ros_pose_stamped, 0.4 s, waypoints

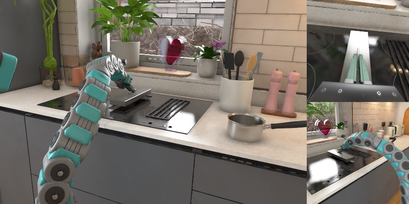R 705 80 961, 79 0 -62, 0 -100 0, 5. Camera -471 -551 1291, 88 38 -28, 40 -92 3
pose: {position: {x: 0.7054, y: 0.0796, z: 0.9606}, orientation: {x: 0.899, y: 0.000, z: 0.438, w: 0.001}}
gripper: {position: 0.0053}

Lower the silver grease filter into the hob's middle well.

pose: {position: {x: 0.7051, y: 0.0801, z: 0.9269}, orientation: {x: 0.899, y: -0.001, z: 0.439, w: 0.001}}
gripper: {position: 0.0000}
